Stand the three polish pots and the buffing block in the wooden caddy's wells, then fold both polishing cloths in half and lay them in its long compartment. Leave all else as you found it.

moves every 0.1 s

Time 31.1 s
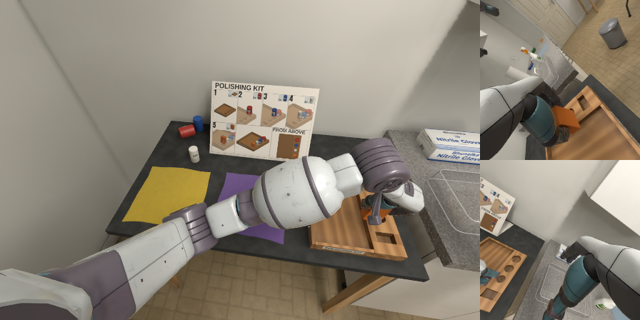C547 R655572318501600500524500597119t521486652i530630654m506630655e657595210 L600631328504594534401499513046t521475653i530408654m506408654e472630311 E514547

L536511475500502499500e522488504
L526519482500502499500e510489508
L514524489e500492510
L505521496e495497506
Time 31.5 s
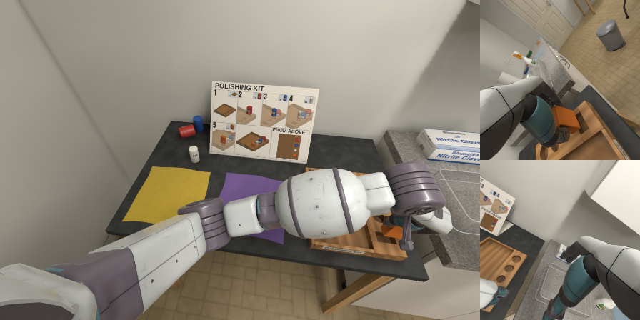C547 R655572319500600500524500597119t521486652i530630654m506630655e657595210 L612639319504594534401499515046t521475653i530408654m506408654e478625314 E514547

L501513500
L500508500
hold
L500502500t503478495i499515497
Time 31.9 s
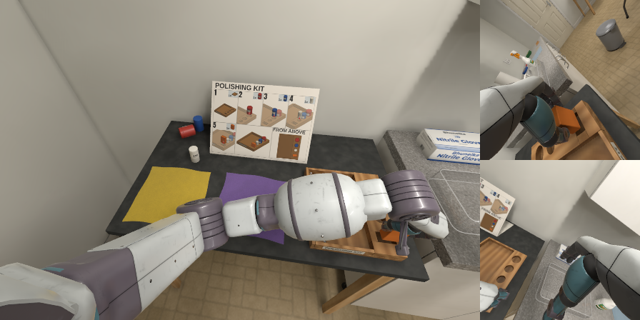C547 R655572319500600500524500597119t521486652i530630654m506630655e657595210 L613643319505594534401500515046t521475653i530408654m506408654e478625314 E514547

L499501500
hold
hold
hold
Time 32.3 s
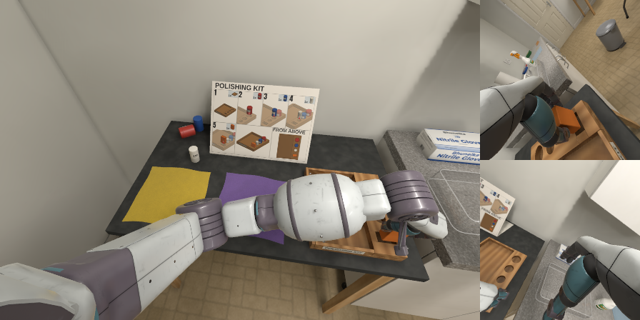C547 R655572319500600500524500597119t521486652i530630654m506630655e657595210 L613643319505594533401500516046t522475653i529408654m506408654e477626314 E514547

L499502499507500502500
L497504498514500505500
L499505494517500506500e509486511
L502505492516500506500e512478516
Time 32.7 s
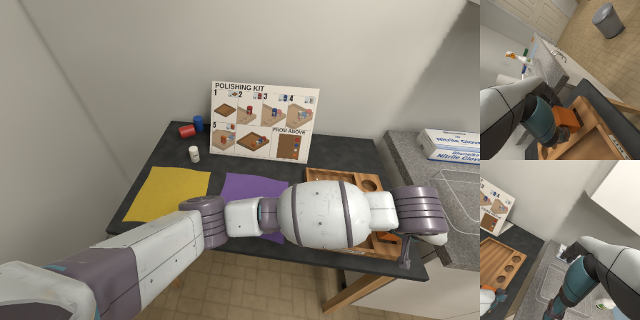C547 R655572319500600500524500597119t521486652i530630654m506630655e657595210 L612644319501589545401494515046t522475653i529408654m506408654e479623316 E514547

L503504494510500504500e510480514
L502505497e504487510
L502504496e503491508
L503500495e504490507
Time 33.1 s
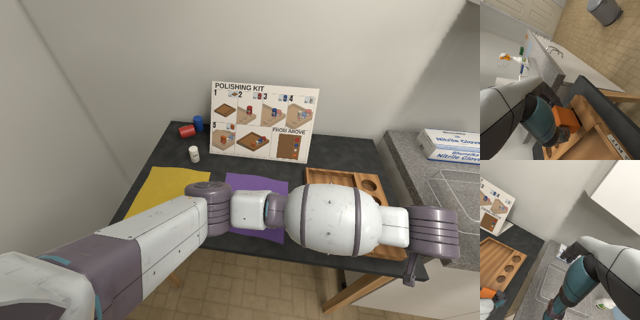C547 R655572319500600500524500597119t521486652i530630654m506630655e657595210 L613646317497583556402487514046t522475653i529408654m506408654e482616321 E514547

L504499495e504490507
L503500497498500499500e502490508
L500503501493500498500t501478495e493491510
L498502507488500496500
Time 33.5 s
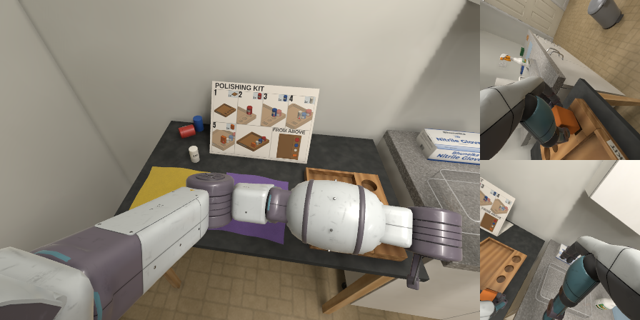C547 R655572319500600500524500597119t521486652i530630654m506630655e657595211 L614646316498585553402489514046t522475653i529408654m506408654e482612325 E514547

L497503508487500495500e482503504
L496506508488500495500
L497507507490500496500
L497509507492500497500
